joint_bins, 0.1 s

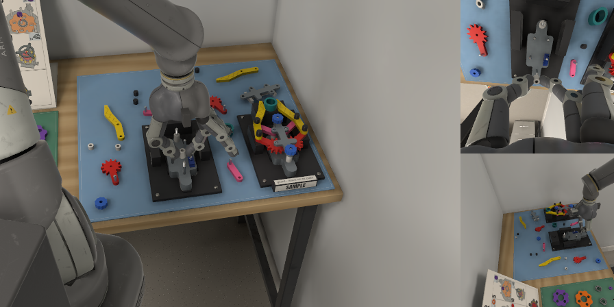R joints -43 32 -64 128 29 50 2, 465 -96 905, 3 -3 -100, 42 -91 4, 8, tips 0 -18 175, 30 103 173, 0 13 178, -30 99 175. Torso joints 734. Base. Camera -275 -259 1658, 70 6 -71, 14 -99 5

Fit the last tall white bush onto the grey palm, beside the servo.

129 128 129 128 129 127 127 0 128 128 128 128 128 128 128 128 128 128 128 128 128 128 128 128
